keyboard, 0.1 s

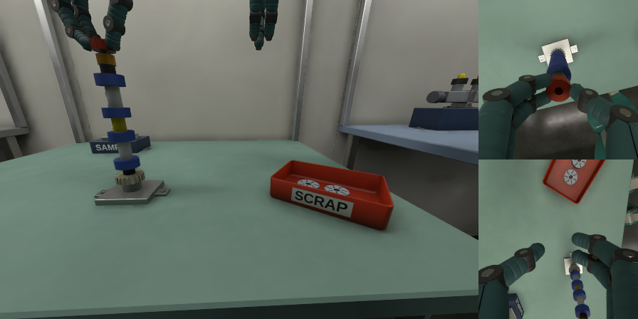R 36 -113 340, -1 100 1, -2 1 -100, 31, tips 0 -25 145, 12 24 147, -12 23 147. L -202 -91 293, 1 100 1, 96 -1 -28, 18, tips 0 20 145, 12 -15 146, -12 -15 146. Base. Head -19 18. Camera 163, 0 30 95, 100 0 0

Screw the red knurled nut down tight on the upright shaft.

L> e11 x15
